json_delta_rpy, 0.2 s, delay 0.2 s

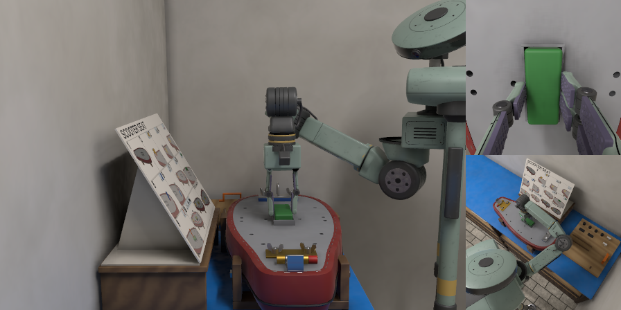R 473 330 153, -1 0 -100, 93 36 -1, 40. Base. Camera 137 1432 451, 38 -91 -15, -92 -38 -2

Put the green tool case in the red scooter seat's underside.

{"arm": {"grip": 0.43}}
